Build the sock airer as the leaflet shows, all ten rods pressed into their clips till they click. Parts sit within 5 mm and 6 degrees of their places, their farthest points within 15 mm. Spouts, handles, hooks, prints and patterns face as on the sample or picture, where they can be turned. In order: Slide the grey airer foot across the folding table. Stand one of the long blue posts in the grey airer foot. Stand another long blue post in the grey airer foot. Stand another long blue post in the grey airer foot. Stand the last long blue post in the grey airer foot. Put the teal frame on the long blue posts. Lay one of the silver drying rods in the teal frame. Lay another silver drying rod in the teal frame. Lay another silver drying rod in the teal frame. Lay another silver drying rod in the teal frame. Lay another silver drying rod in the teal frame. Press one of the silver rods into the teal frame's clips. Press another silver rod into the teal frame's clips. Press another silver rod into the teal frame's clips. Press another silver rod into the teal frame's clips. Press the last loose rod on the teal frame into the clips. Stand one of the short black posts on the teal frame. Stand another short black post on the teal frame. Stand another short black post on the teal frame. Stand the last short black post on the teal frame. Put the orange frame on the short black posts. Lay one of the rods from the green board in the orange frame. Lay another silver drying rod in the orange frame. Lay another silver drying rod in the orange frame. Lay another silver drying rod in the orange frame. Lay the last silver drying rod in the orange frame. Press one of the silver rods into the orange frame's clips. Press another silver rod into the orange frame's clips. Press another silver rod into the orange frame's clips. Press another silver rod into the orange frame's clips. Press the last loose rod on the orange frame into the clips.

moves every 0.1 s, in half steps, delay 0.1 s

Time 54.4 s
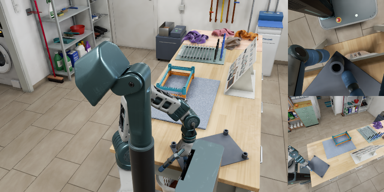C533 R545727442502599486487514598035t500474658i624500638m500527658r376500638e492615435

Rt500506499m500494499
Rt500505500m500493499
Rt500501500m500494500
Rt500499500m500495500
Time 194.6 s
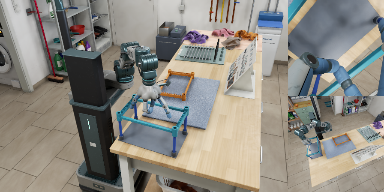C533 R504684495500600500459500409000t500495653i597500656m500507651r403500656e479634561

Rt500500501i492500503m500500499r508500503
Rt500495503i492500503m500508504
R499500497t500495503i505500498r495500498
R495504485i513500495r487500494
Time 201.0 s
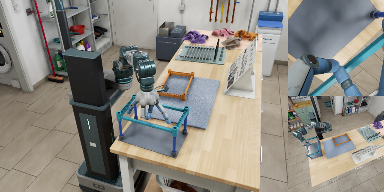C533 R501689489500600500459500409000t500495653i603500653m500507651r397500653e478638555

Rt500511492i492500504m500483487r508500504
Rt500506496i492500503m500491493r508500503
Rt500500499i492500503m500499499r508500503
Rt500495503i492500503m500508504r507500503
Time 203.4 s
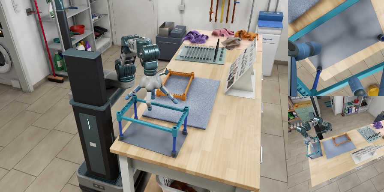C533 R507678509501600500490500400074t500454658i621500641m500546657r376500638e480625578

R515502594500460500500
R515504594500460500500
R514506593502460501500t500501500m500499500e502486586
R512510592502460501500e508496587
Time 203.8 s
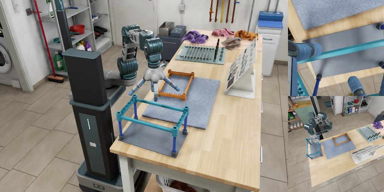C533 R511679529500600499520499402071t500455658i624500638m500545657r376500638e480620596

R510512595502462501500m500499500e501496588
R507512594500462500500t500501500m500499500e493492586
R504514590500460500500m500499500
R505516593500460500500
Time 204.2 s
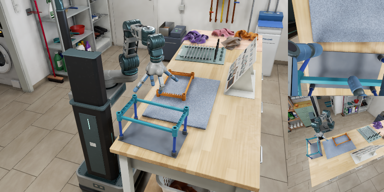C533 R513681548501600500547499412069t500456658i624500638m500544657r376500638e479618615

R503520592502462501500
R500520592502460501500
R500520592501460503500
R500520592499460502500
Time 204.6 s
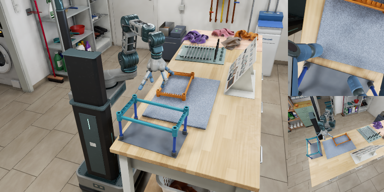C533 R514686568501600500571500429068t500457658i624500638m500544657r376500638e474616630

R501522591500462500500
R500522590500462500500
R500522590502460501500
R500522592502460501500
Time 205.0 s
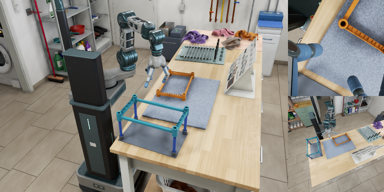C533 R515690587500600499588500452068t500457658i624500638m500544657r376500638e468614643

R500522592502460501500
R500522592500460500500
R500520592500460500500
R501520591500460500500
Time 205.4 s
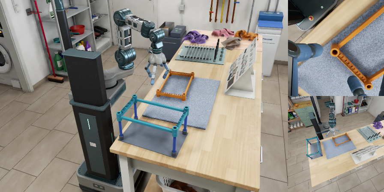C533 R516695606500600500598500480068t500457658i624500638m500544657r376500638e461614653

R500522590502462501500
R500522590503462499500
R499522591501460498500
R496522592500460500500
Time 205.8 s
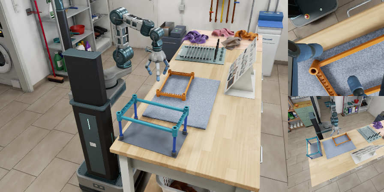C533 R516700626500600500600500509068t500457658i624500638m500544657r376500638e454614659

R491524592500460500500
R488526590502460501500
R483526587502460501500
R477526586500460500500
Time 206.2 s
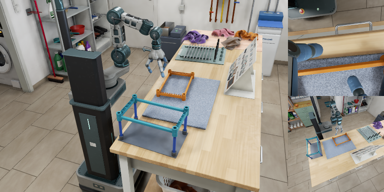C533 R515705645500600500593500538068t500457658i624500638m500544657r376500638e449614662

R470526584501460498500
R464526583503460499500
R462528579502460501500
R458530577500460500500
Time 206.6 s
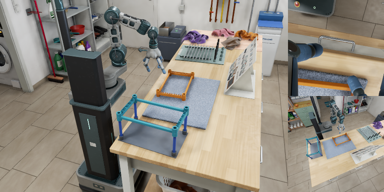C533 R509711663500600500578500563068t500457658i624500638m500544657r376500638e443614665

R451530573500462500500
R446530571500462500500
R444530570502460501500e473500519
R444530570502460501500e474500525
